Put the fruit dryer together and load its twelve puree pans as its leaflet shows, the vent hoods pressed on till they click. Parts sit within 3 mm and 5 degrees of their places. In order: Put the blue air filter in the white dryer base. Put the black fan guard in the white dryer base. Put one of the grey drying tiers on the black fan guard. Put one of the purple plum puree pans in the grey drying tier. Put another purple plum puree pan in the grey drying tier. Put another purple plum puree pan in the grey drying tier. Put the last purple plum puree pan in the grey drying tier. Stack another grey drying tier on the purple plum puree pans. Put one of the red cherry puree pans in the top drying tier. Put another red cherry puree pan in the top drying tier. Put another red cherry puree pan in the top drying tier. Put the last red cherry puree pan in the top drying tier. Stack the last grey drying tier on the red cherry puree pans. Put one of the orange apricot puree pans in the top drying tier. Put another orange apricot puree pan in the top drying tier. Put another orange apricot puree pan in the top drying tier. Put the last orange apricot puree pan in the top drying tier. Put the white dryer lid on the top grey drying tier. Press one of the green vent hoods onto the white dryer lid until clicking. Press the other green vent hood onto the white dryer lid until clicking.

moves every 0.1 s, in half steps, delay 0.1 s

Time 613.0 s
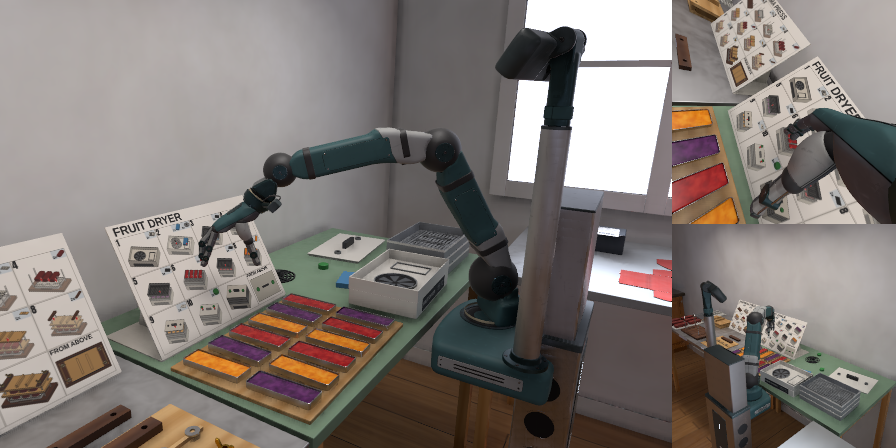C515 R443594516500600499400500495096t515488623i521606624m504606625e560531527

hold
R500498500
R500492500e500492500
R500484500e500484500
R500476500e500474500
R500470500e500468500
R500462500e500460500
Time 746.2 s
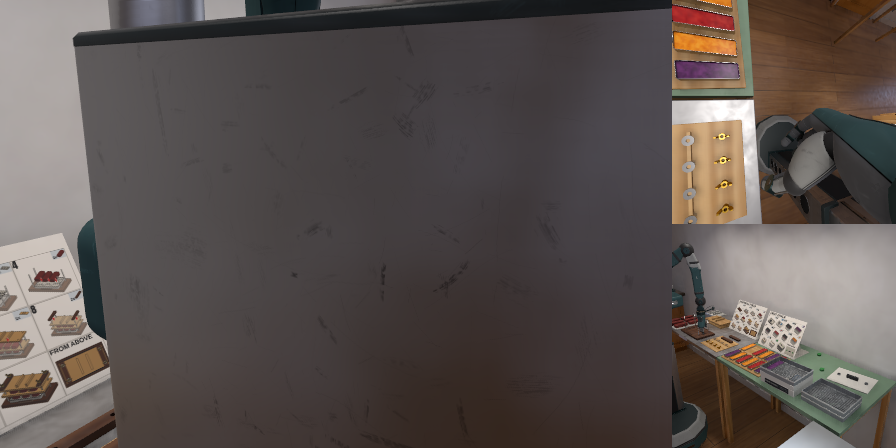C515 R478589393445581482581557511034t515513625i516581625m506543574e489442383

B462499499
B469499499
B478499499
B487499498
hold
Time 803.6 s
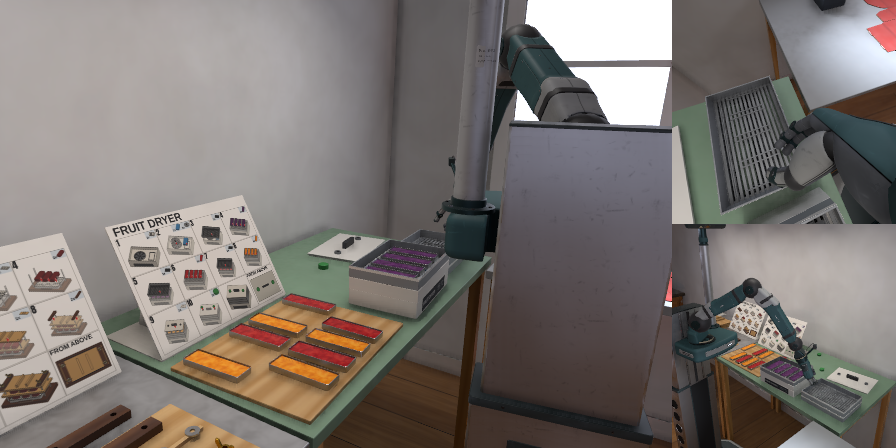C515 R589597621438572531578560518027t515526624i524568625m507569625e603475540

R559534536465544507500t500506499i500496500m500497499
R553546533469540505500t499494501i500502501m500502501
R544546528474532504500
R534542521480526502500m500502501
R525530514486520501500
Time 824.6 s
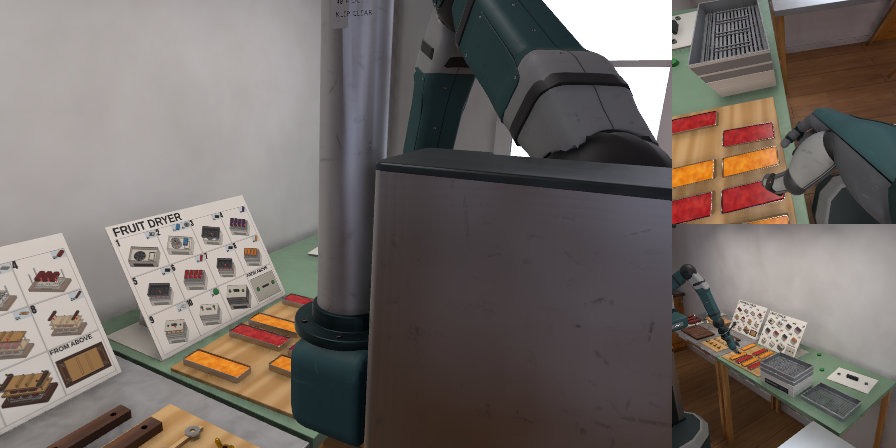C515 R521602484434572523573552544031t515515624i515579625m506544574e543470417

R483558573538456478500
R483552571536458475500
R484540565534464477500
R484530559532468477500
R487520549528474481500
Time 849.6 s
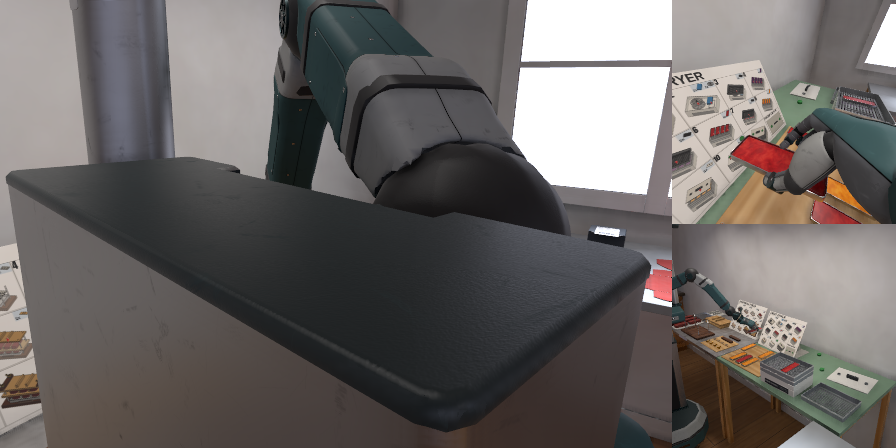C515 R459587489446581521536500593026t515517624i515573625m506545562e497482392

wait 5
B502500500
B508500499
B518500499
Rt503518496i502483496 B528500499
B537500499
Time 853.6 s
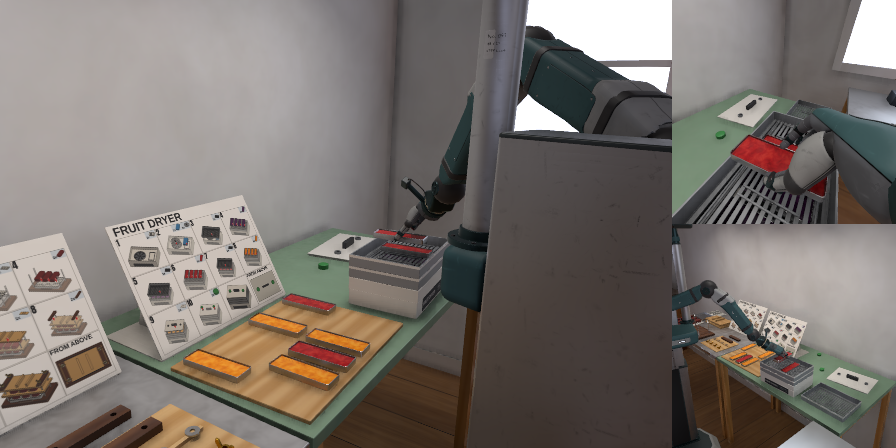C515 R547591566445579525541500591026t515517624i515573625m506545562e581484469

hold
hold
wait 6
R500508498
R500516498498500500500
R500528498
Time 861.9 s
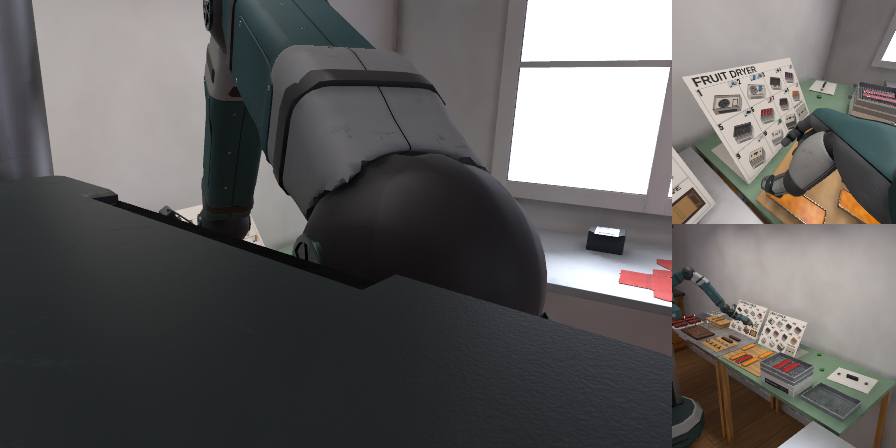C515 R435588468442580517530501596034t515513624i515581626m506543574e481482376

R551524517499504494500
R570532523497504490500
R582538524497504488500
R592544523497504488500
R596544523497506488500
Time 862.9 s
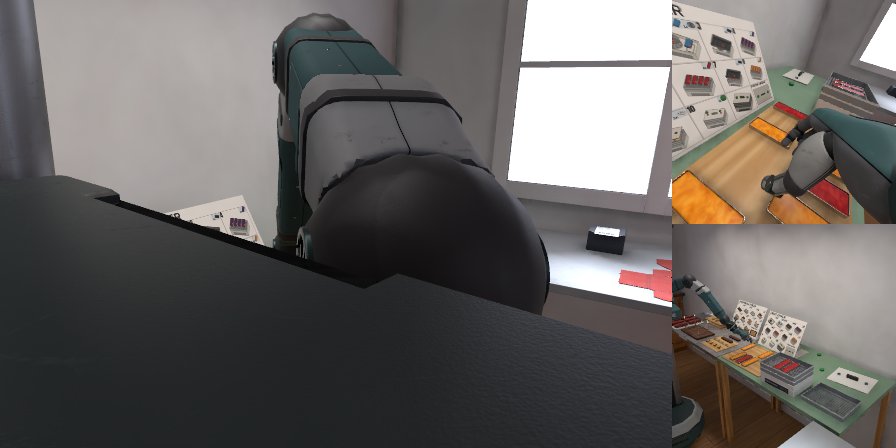C515 R471606478458589517536500593034t515513624i515581626m506543574e497494386

R586538506497504490500
R572532503497502492500
R556524501497502494500
R540518500496502496500
R528512501
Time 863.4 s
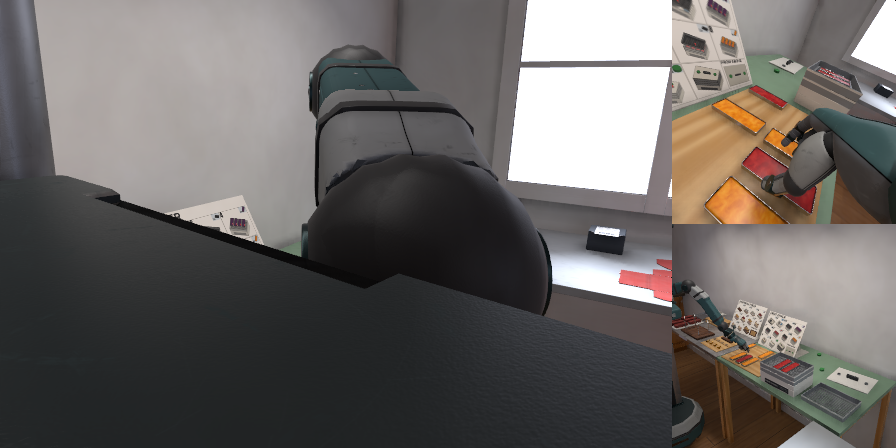C515 R492616479466593514539500592034t515513624i515581626m506543574e505501388

R516504502
hold
hold
hold
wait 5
R502512500
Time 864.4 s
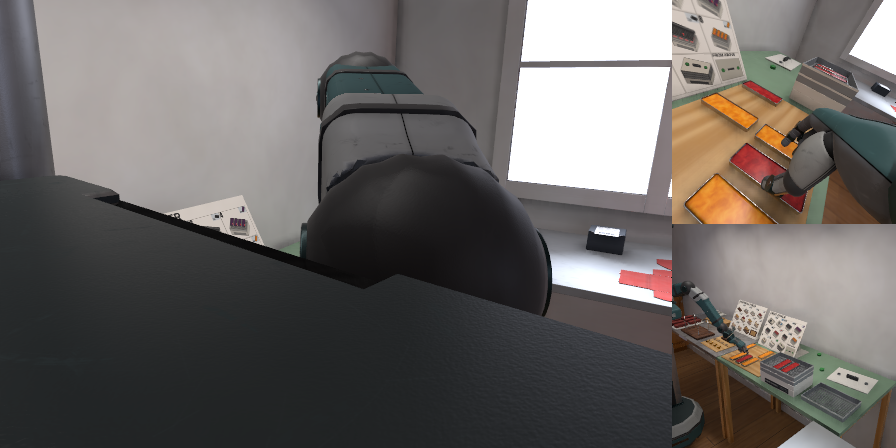C515 R497618480468594513540500592034t515513624i515581626m506543574e507502389

R502524500
R502538498
R502540500
R500540498
R500532500
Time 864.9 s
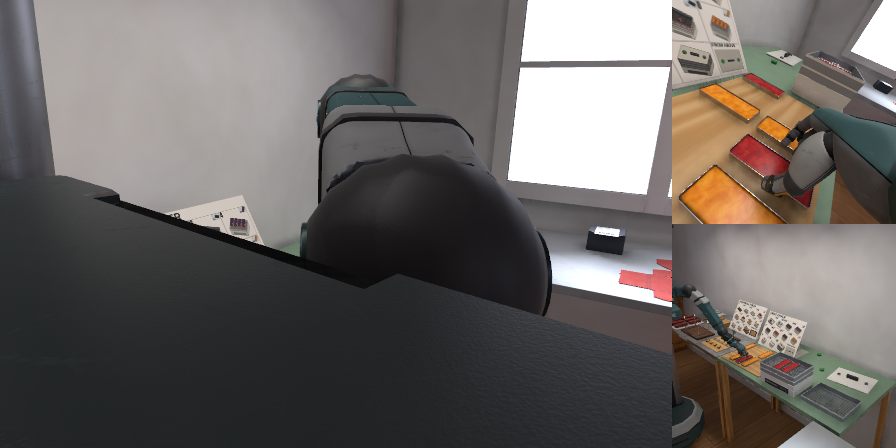C515 R497625480468594513540501592034t515513624i515581626m506543574e507508390

R500524500
R502516500
hold
hold
R500500500
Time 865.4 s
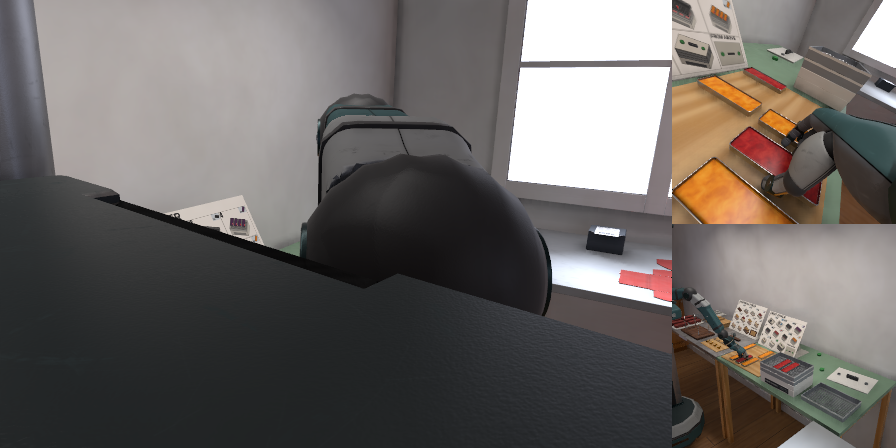C515 R497631480468594513540500592034t515513624i515581626m506543574e507513391

hold
R500500500500498500500t500505500i500495500
hold
Ri500495500
R500500500500500500500t500499500i500495500
Ri500494500
Rt500504499i500496499
Rt501513498i501492498m500500498
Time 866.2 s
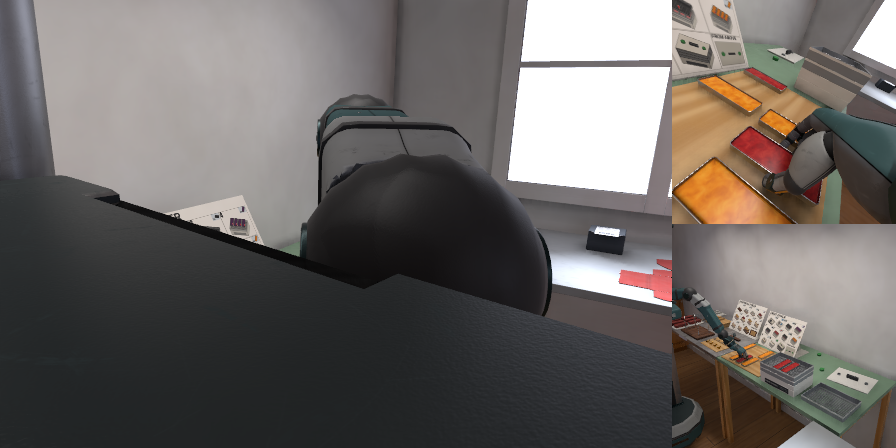C515 R497631480468594513539500592029t515515624i515574626m506543574e507513391

Rt502519497i502486497m500500497
Ri502485497m500500497
Rt501518497i501483497m500500497
Rm500500497
Rm500500497
Rm500500497
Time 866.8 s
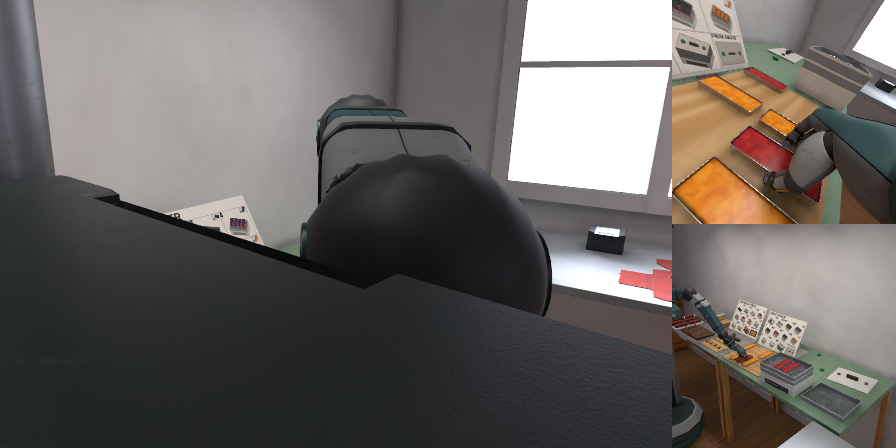C515 R497631480468594513539500592025t515518624i515574625m506544569e507513391

R502498498
R502488498i503483496m500500497
R500474500
R496452502
R492432501m500501498
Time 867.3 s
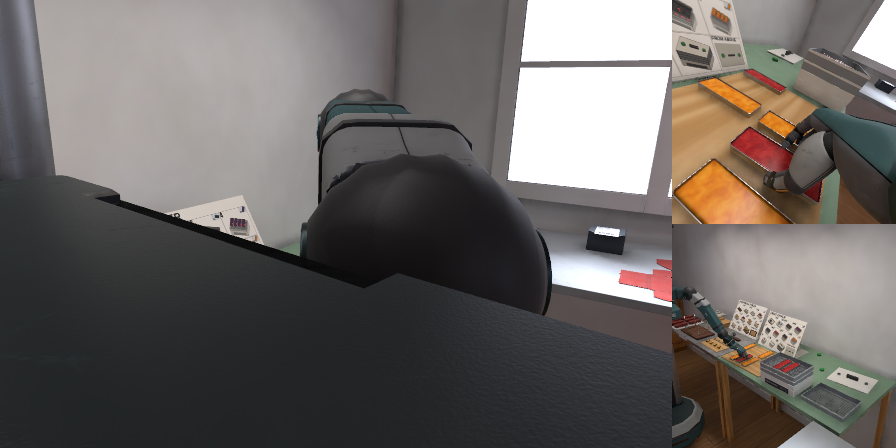C515 R497629480468594513539500592025t515518624i515574625m506544565e507511390

R478414502496500504500
R461404504491500505500
R443402507489498505500
R435406508487498505500
R433412508487498507500
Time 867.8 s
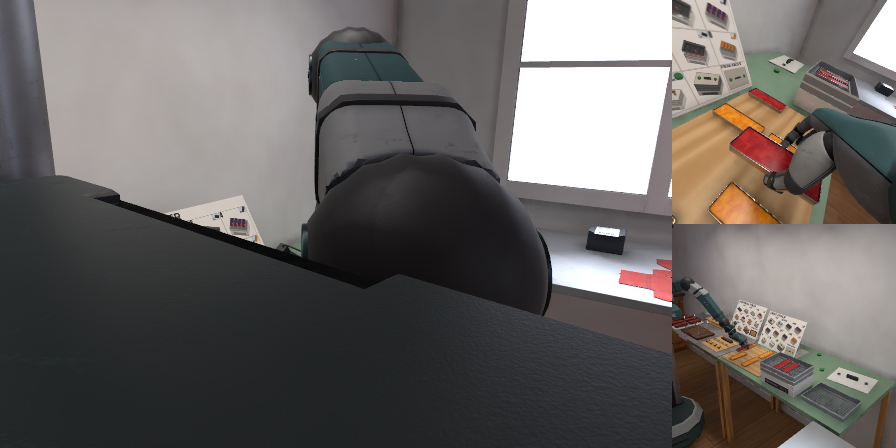C515 R491610480466593510539504592026t515518624i516574625m506545563e504495387

R439420504487498505500
R446432501489498505500
R456444502492500503500
R470462501
R480474500496500502500
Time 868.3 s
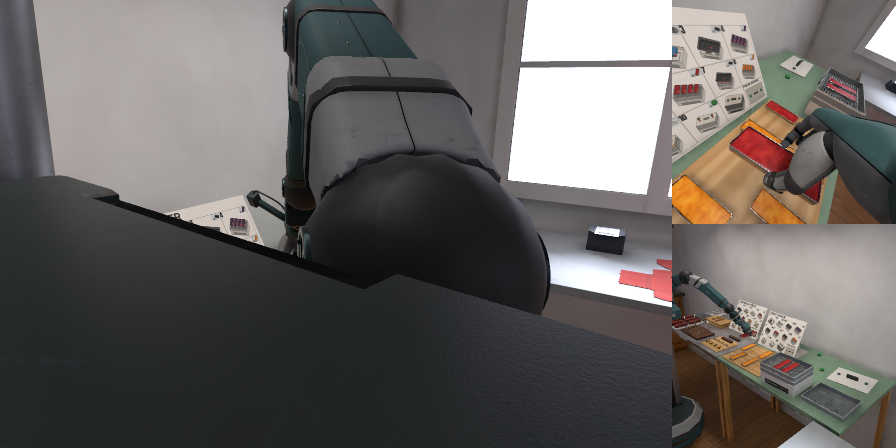C515 R475589481462592500537516591026t515518624i516574625m506545563e498485382

R488488499
hold
hold
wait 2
Rt503518497
hold
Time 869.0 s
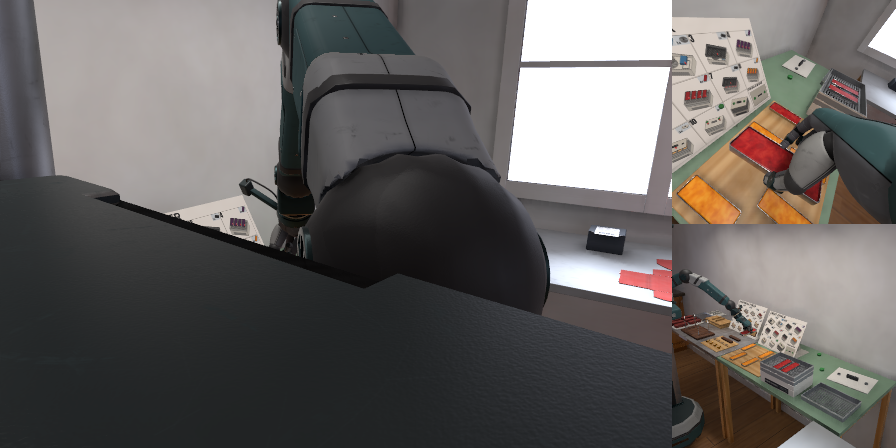C515 R472586481461592498537518591026t515518624i516574625m506545563e497484382

hold
hold
B502500500
B509500500
B520500499
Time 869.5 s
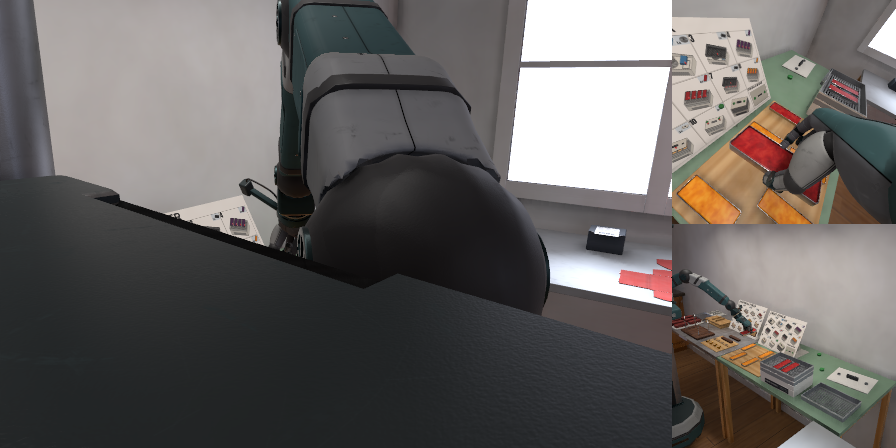C515 R472586481461592498537517591026t516518624i516574625m506545563e497484382

B531500498
B541500498
B550500498
B558500498
B565500497
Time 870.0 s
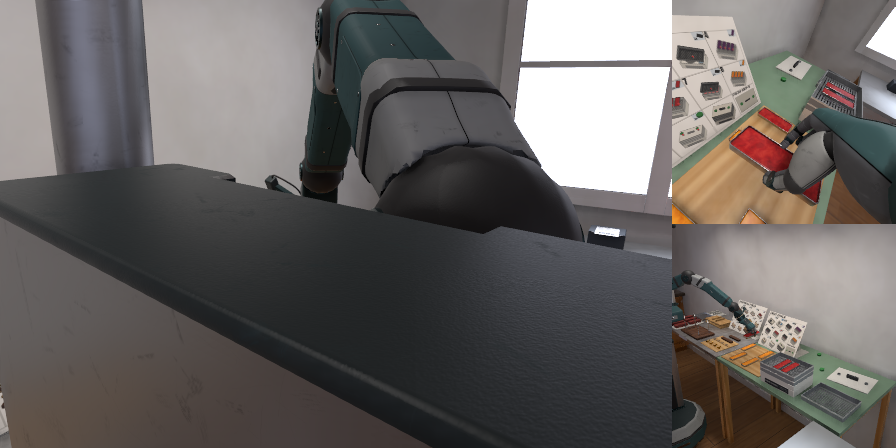C515 R484586493461592498538517591026t516518624i516574625m506545563e509484394

B569500497
B571500496
B572500496
B572500496
B569500497
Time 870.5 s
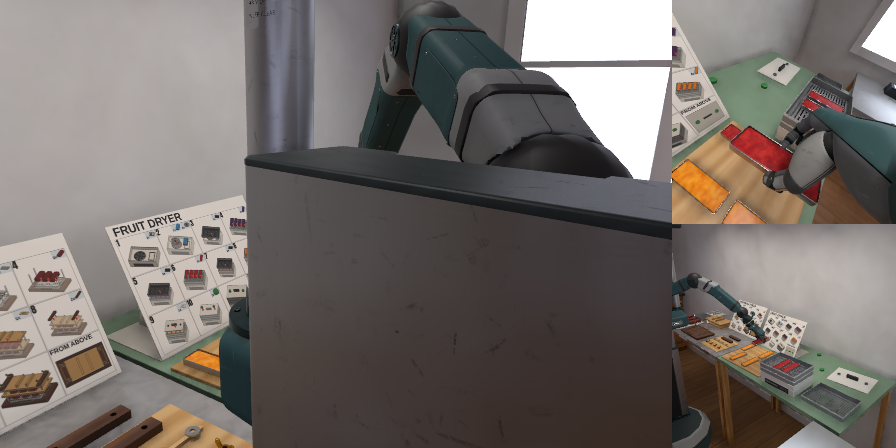C515 R509586520461592499538517591026t516518624i516574625m506545563e532484420

B564500497
B558500497
B551500498
B542500498
B533500499
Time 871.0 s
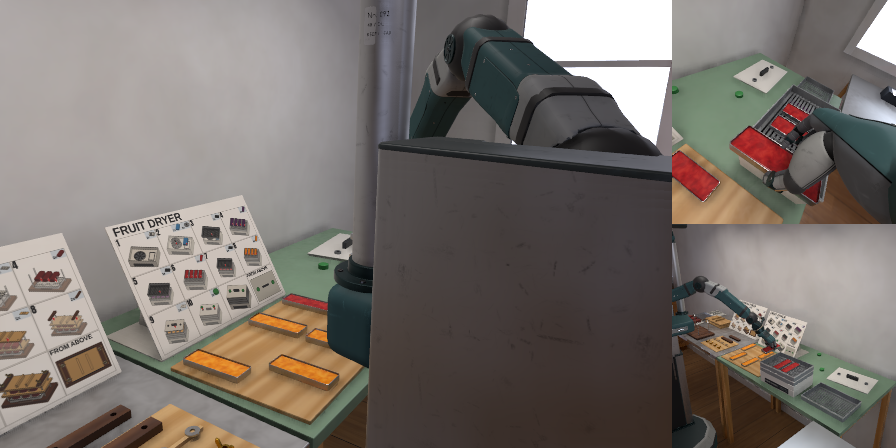C515 R532586544461592499539518590026t516518624i516574625m506545563e555484444

B522500499
B510500500
hold
hold
hold
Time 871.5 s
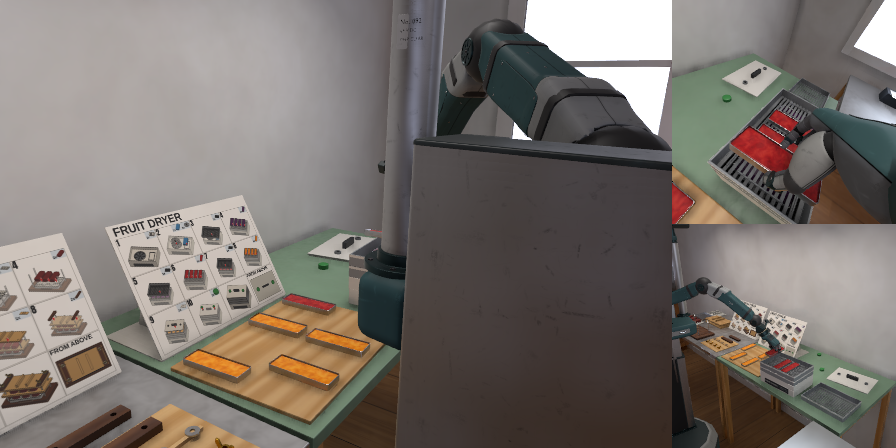C515 R540586551461592499540518590026t516518624i516574625m506545563e562484451

hold
R502510502
R500520502502500500500
R500526504
R500522504502502500500
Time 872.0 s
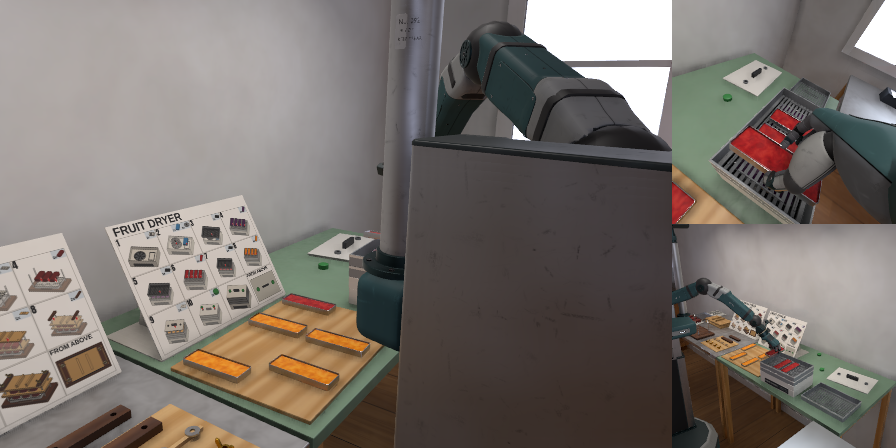C515 R539588551461592499540517590026t516518624i516574625m506545563e561486451

R500512502
R500504500502500500500
hold
hold
hold
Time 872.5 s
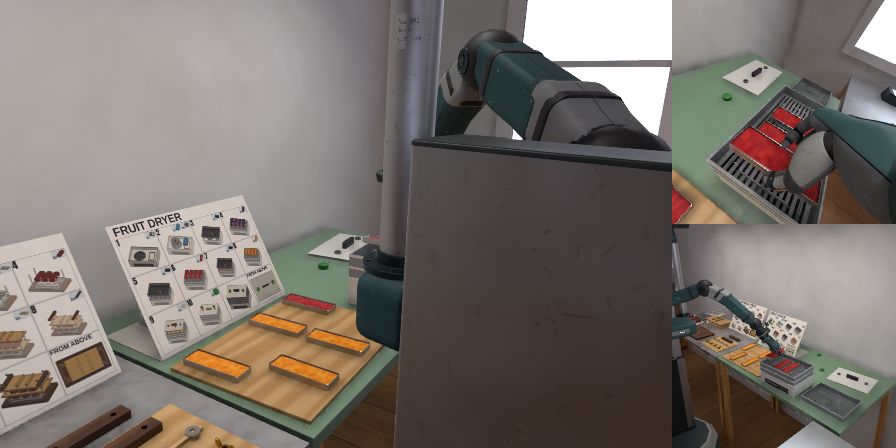C515 R539591552461592501540516590026t516518624i516574625m506545563e561488452

R502498500
hold
Rt501518496
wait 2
R500510498500502502500
R500524496
R500536498
R500540500502500500500
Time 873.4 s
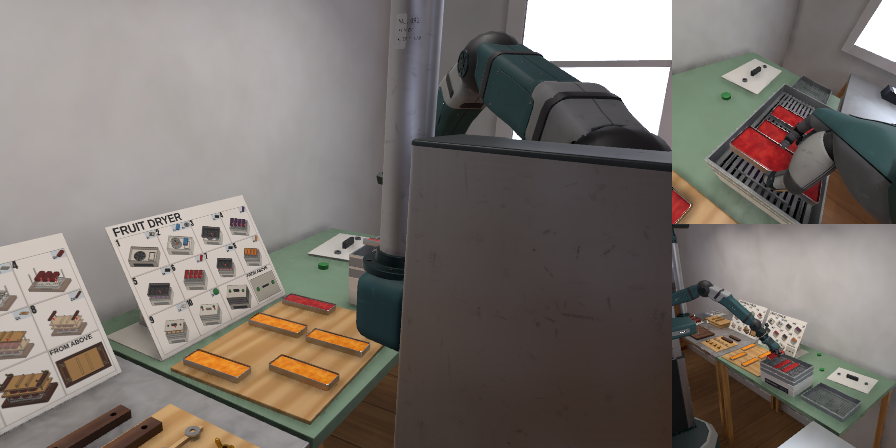C515 R539592552460592501540516590026t515518624i516574625m506545563e561489453

R500538500
R500532498
R500522498
R502514500
R502508500
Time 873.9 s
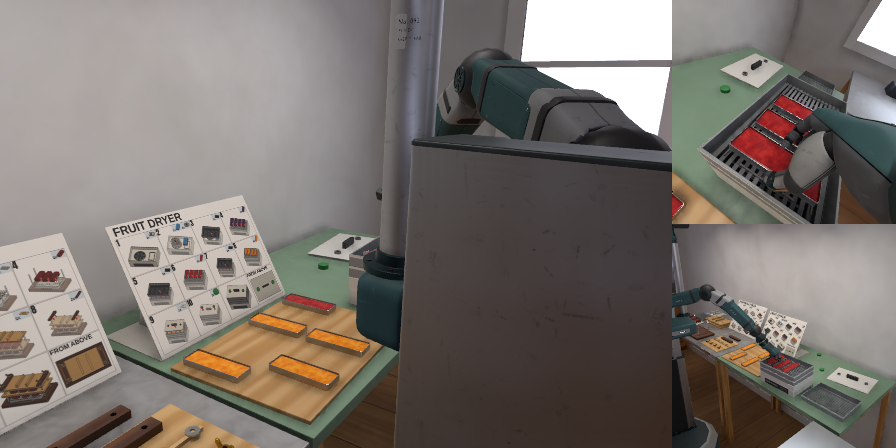C515 R539602552460592502540516590026t515518624i516574625m506545563e561495455

hold
hold
hold
hold
Rt501509499i501492499
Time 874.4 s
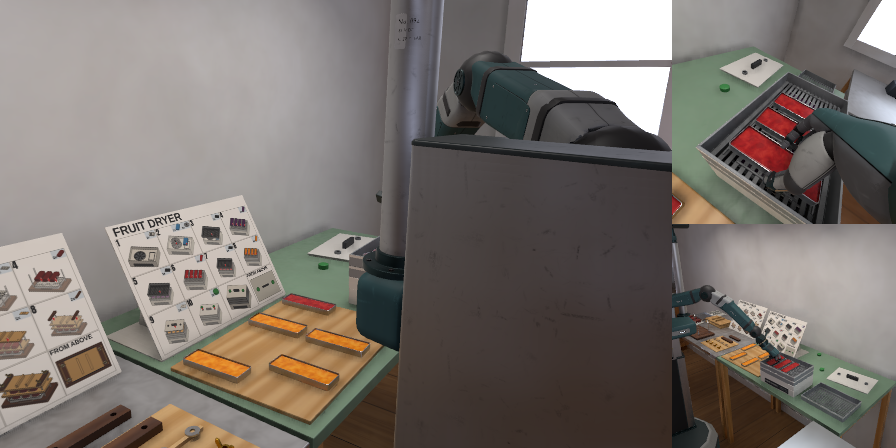C515 R539603552460592502540516590027t515518624i516574625m506545563e561496455

Rt501500500i500499500
Rt500498500i500502500
Rt500496500i500504500
Rt500496500i500506500m500499503
Ri500507500m500500506
R500500500i499507500m500499507
Ri499508500m500500506
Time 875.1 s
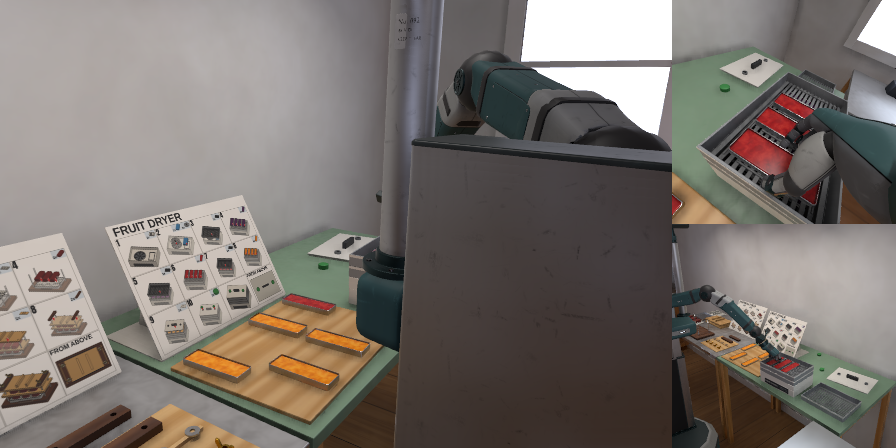C515 R539603551460592502540516590032t515513624i516577625m506544567e561496455

Ri499508500m500500505
Ri499509500
Rt500499500m500500502
Ri499509499
R502496502i499510499m500500501
R502486502
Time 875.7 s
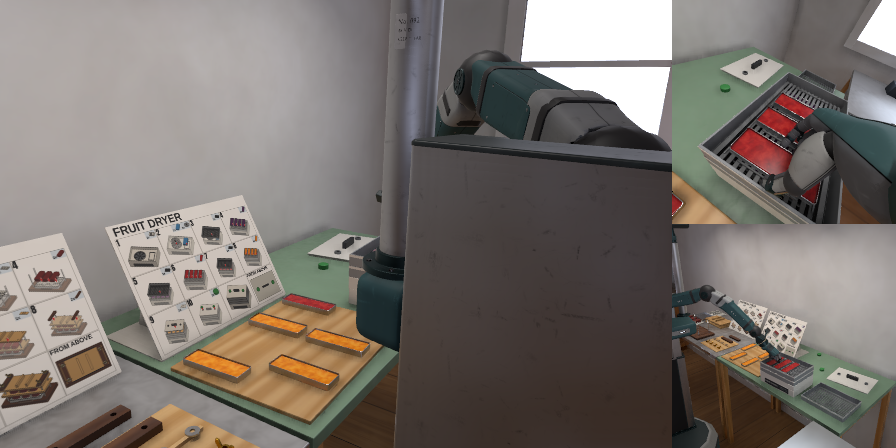C515 R539603551460592502540516590032t515514624i515578625m506544574e561495455

R502470502i499510500
R502454500
R502444500i499506500
R500444500i500500501
R498452500i501494500
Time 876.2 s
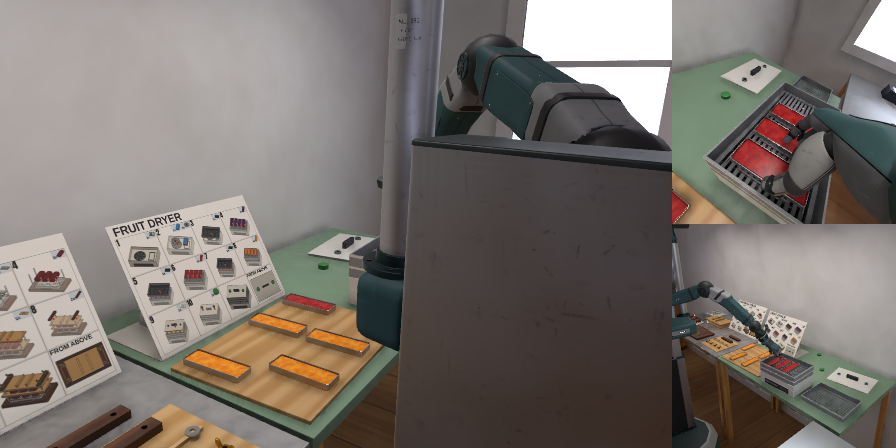C515 R540593552460592502541516590039t515512624i514588625m506544574e561490453

R498466500i501493500
R498482498t500501500
R500492500i500498500
hold
R500500500
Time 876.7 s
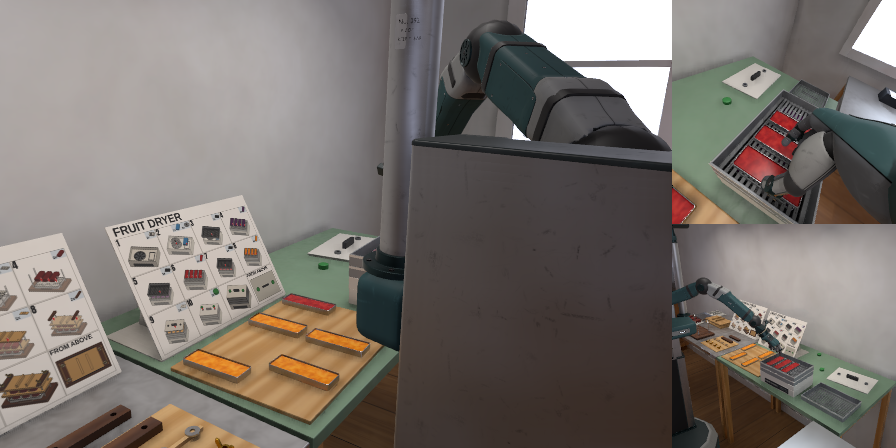C515 R539587552460592502540516590035t515513624i515582625m506544574e561485451

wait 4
R502500500
hold
hold
hold
R498498500 B497500505
B488500519
R496498498 B478499537
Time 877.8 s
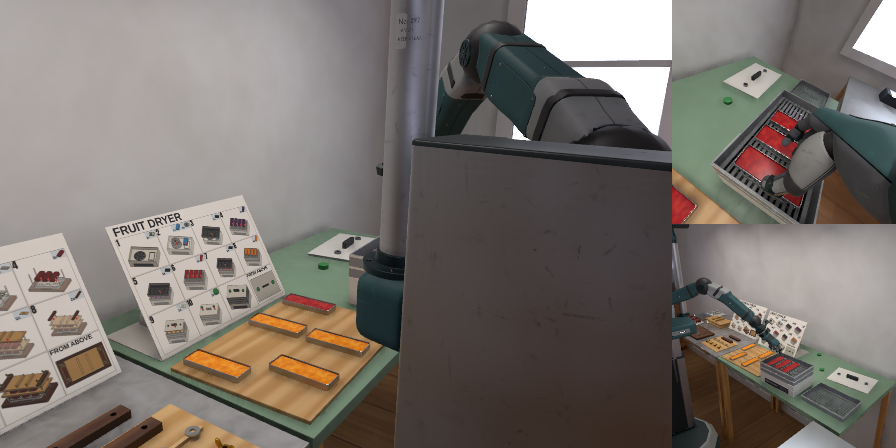C515 R539587552460592502540516590035t515513624i515581625m506544574e561485451

B471499549
R494498495 B471499548
B479499534
hold
R508502505
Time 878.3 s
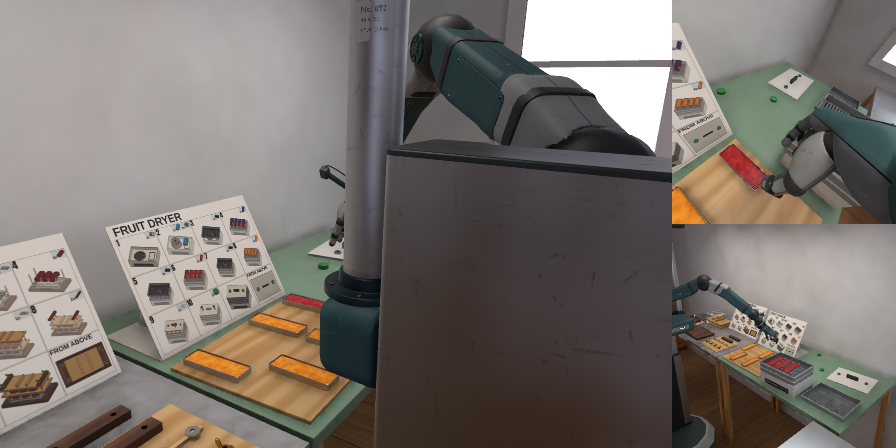C515 R504586536460592496527516595035t515513624i515581625m506544574e541485440

hold
hold
hold
hold
hold
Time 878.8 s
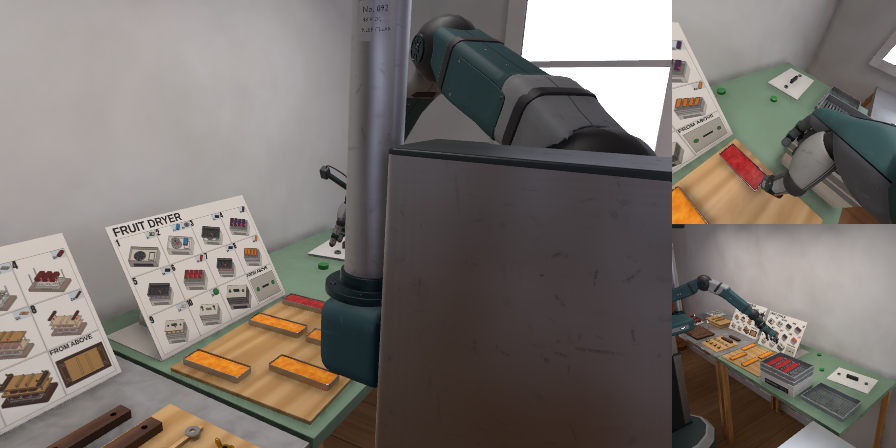C515 R504587536460592496527516595035t515513624i515581625m506544574e541485440

R498510502502502502500
R490520503506504505500
R483538506509506509500
R477552514515508513500
R468572517518510518500
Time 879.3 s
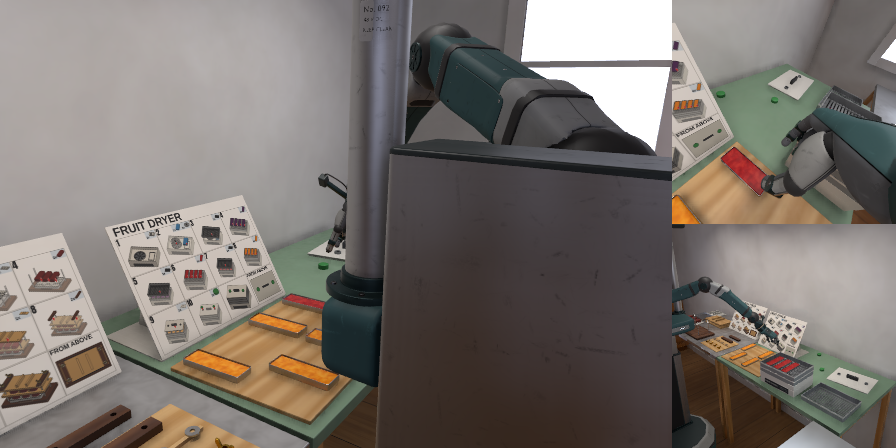C515 R502592538456590501529513595035t515513624i515581625m506544574e540488441

R462584518522512522500
R462588517522512524500
R464580517520510522500
R471566513518508520500
R477554510514506517500
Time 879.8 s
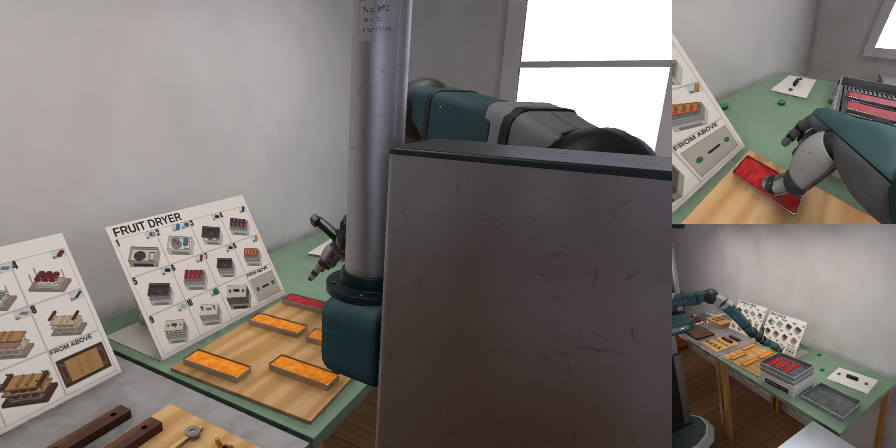C515 R492612543442579520536503593035t515513624i515581625m506544574e535507446

R483538508511504513500
R489526505507502509500
R496512504
hold
hold
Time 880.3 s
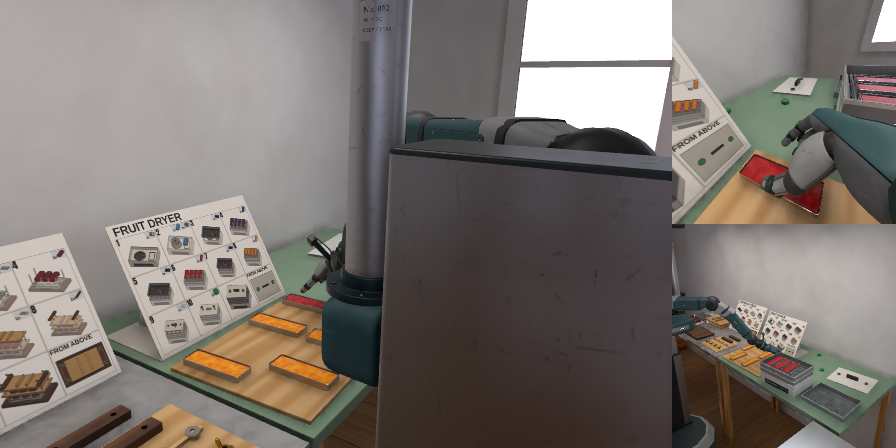C515 R488619545436572527539500592035t515513624i515581625m506544574e533519446

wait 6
R498512498
R498524498
R498536498
R500540500
R500538498502500502500
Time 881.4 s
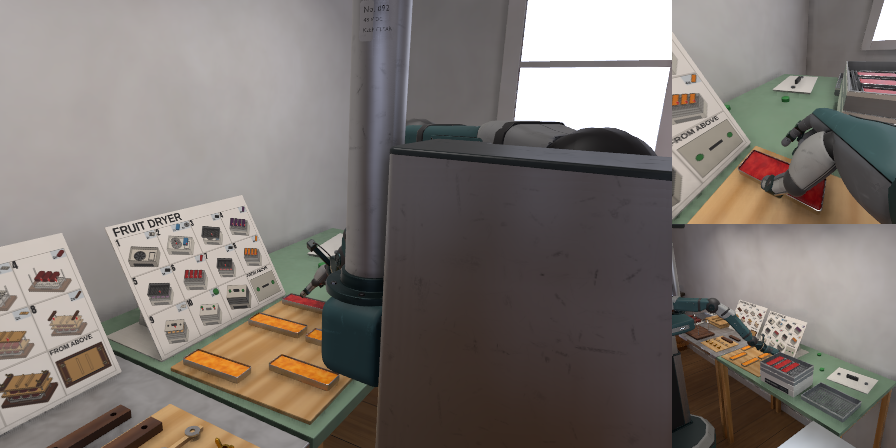C515 R488623544436572526539500592035t515513624i515581625m506544574e533523446

R502532498
R502522500
R502514500500500500500
R502508500
hold
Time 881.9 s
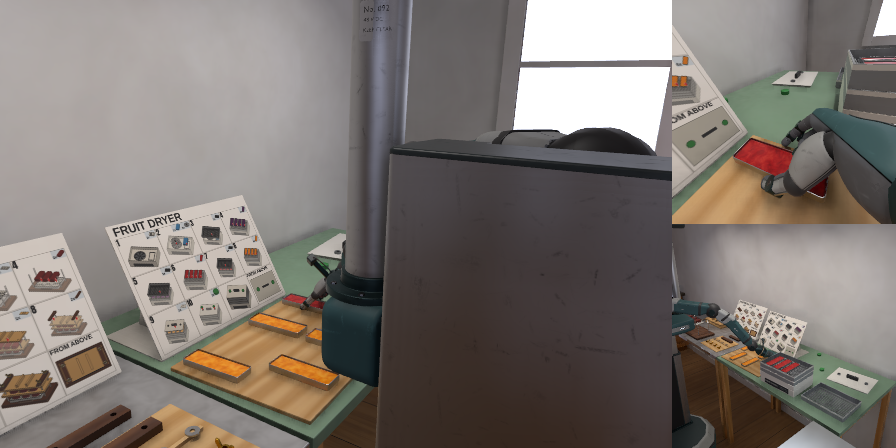C515 R488631544436572527539500592035t515513624i515581625m506544574e533531446

R500500500
hold
Rt500504500i500495500
hold
Rt500504500i500495500
Rt500499500i500496500
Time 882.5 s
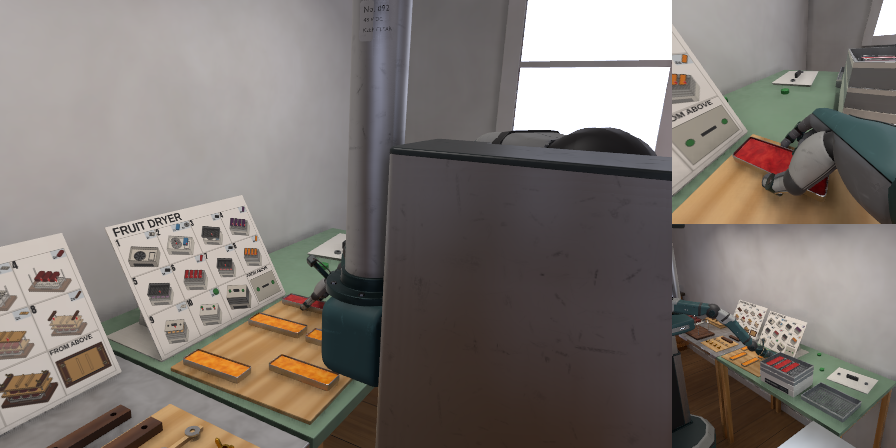C515 R488631544436572527539500592030t515516624i515577625m506544574e533531446

Ri500496500
Rt500501500i500499500
Rt500508499i500494499m500500499
Rt501515498i502488498m500500497
Rt501518497i502484497
Rt501516498m500500497
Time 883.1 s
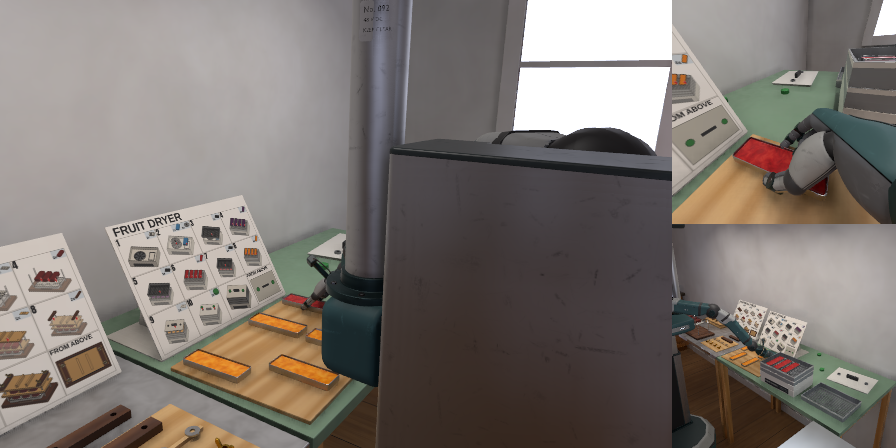C515 R488631544436572527539500592027t515517624i515574625m506544573e533531446

Rt501517497i501483496m500500497
Rm500500497
Rm500500497
R500498500m500500497
R502488500
R502474500m500500497
R502450500
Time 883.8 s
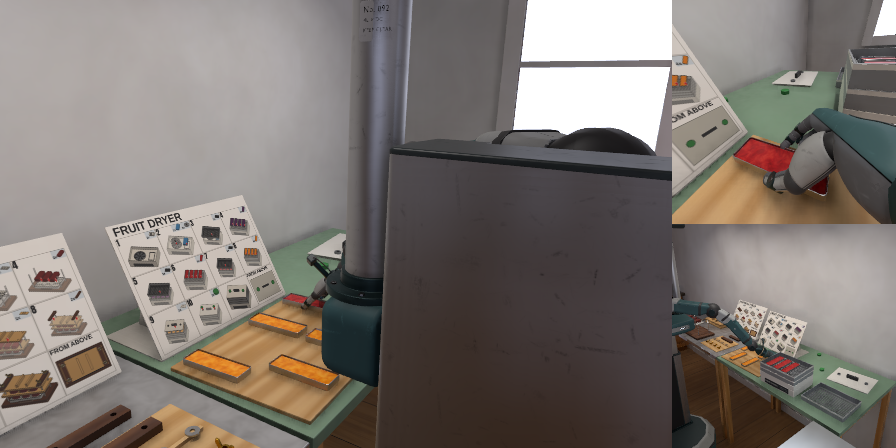C515 R488630544436572527539500592026t515518624i514573625m506544566e533531446

R500432498
R504412498m500501498
R515402493500502500500
R540410482500504498500
R567428468502506498500
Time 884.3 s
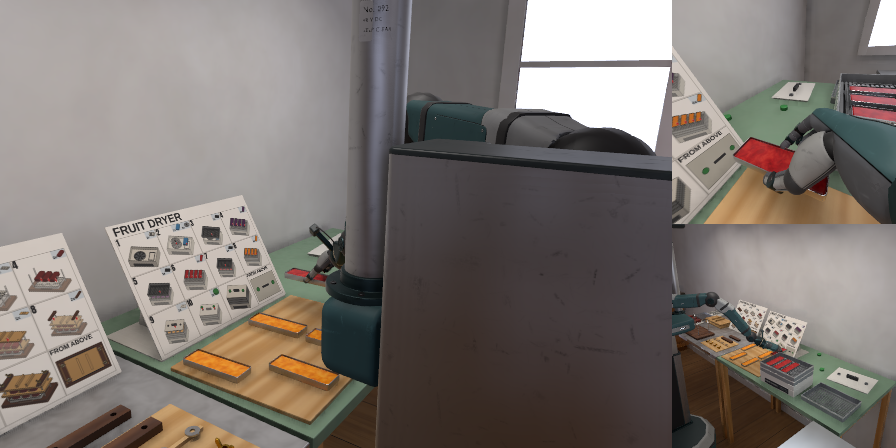C515 R490610544436572528540500592026t515518624i514573625m506545563e534512446

R586450458502508496500
R593462453502510496500
R595470449502510496500
R594472445504510496500
R594472441504510496500
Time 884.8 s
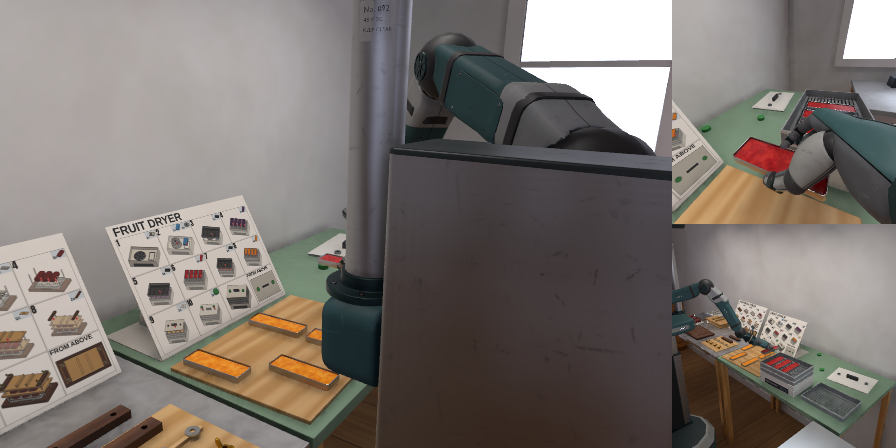C515 R513599533441573535547496588026t515518624i514573625m506545563e543491443

R592470438504512496500
R588470436502512496500
R585470434502510496500
R579472433502510496500
R572474437502510496500
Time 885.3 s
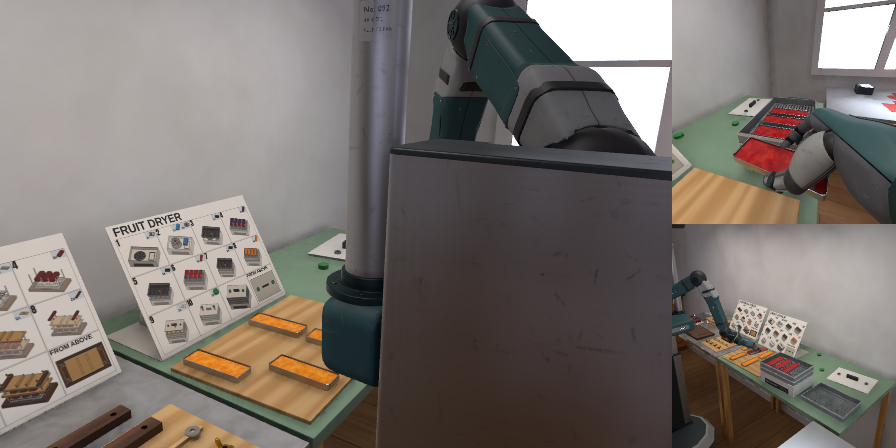C515 R535591517447573543555491583026t515518624i514573625m506545563e553477438

R559478445502508496500
R546484456502506496500
R531488469500504498500
R520492480500504500500
R511496489500502500500
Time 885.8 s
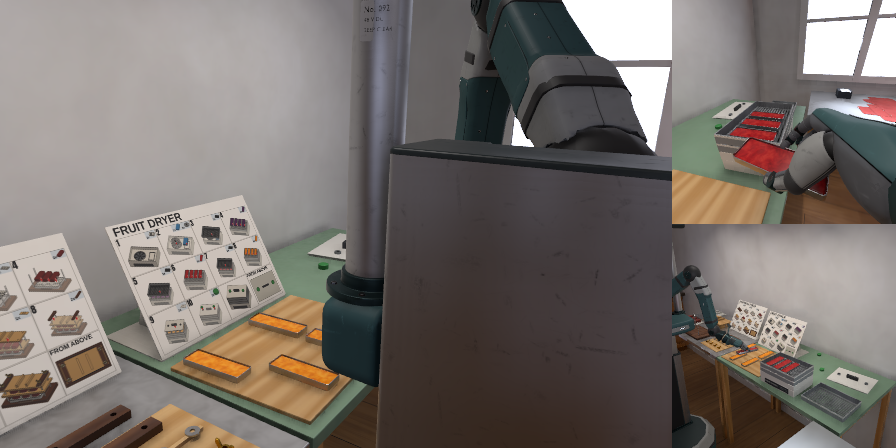C515 R548586506451573547559488580026t515518624i514573625m506545563e559469433

hold
hold
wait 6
B502500501
B508500504
B518500509
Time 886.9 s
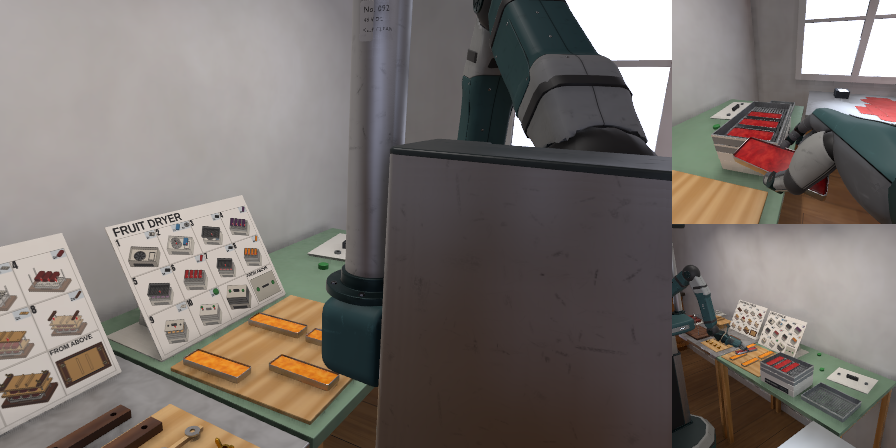C515 R549586505452573548560488579026t515518624i514573625m506545563e560468433

B528501517
B537501525
B546502529
B554502532
B560503535
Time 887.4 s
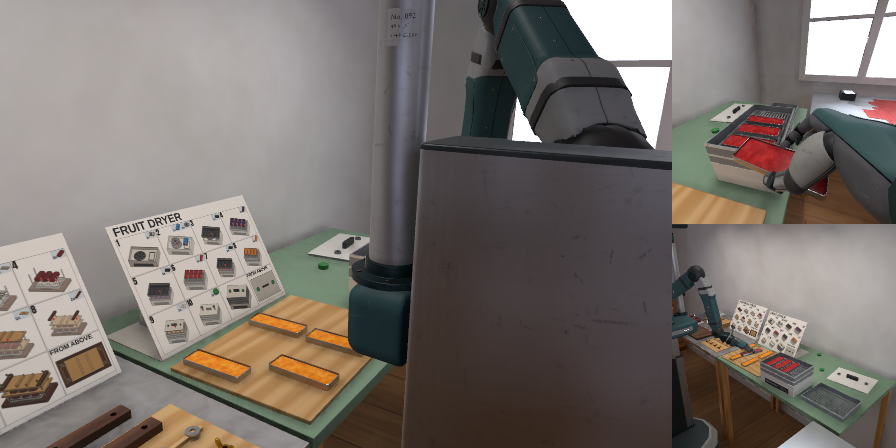C515 R551586517450573546557488581026t515518624i514573625m506545563e566468446

R500500502 B565503536
Rt500517497i503483497 B570504537
B573504537
B574504536
B574504534
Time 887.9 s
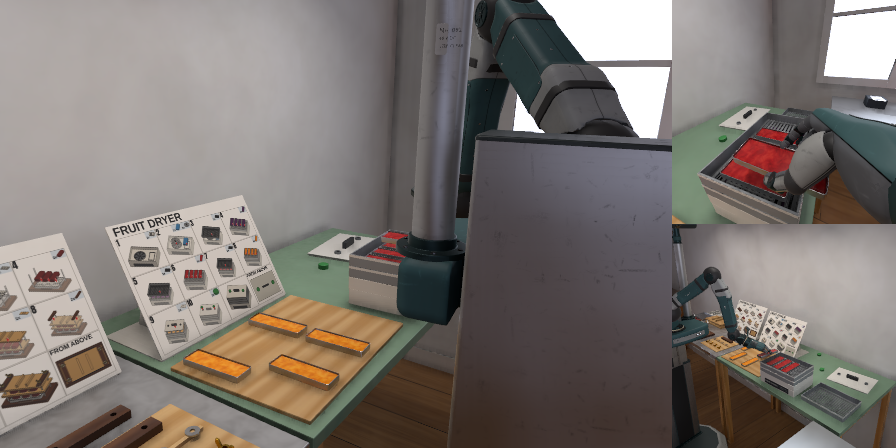C515 R550586542445573540548488587026t514518624i515574625m506545563e572468475

B573504533
B570504531
B567503528
Rt503517497 B561503525
B555503522
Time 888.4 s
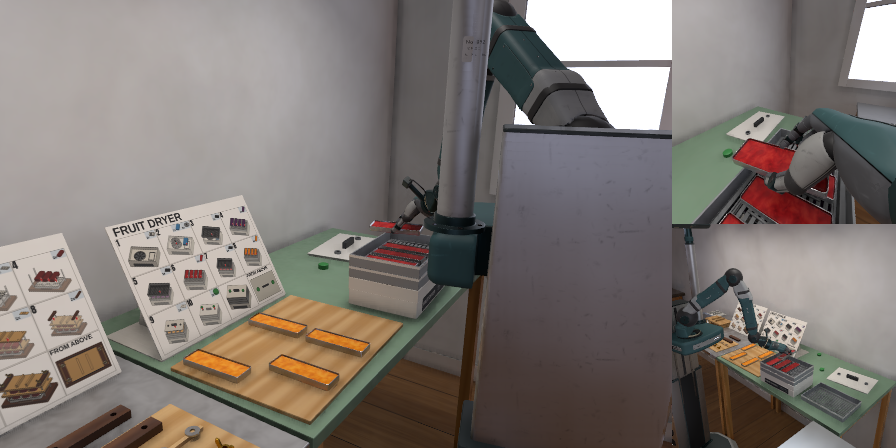C515 R545586571440573533536488593026t513518624i516573625m506545563e576468507

B547502520
R502498498 B538502514
B529502511
B520501506
B510501501
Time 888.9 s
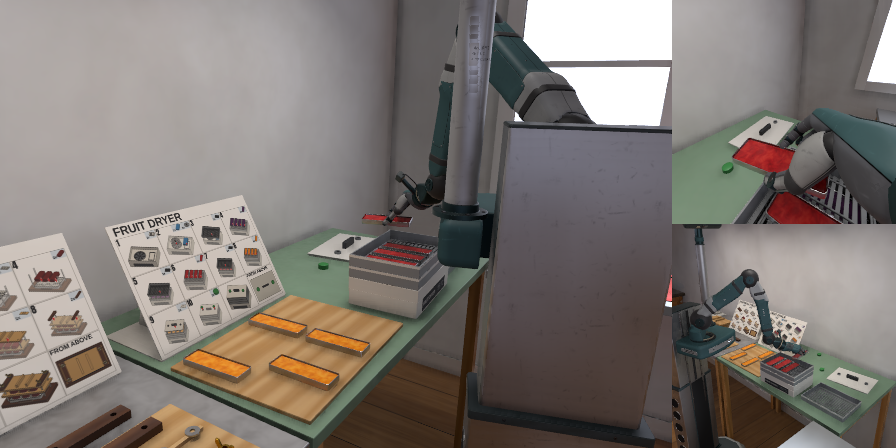C515 R541586592438574528528488595026t514518624i516573625m506545563e577468528

hold
hold
hold
R500500500t503517497
hold
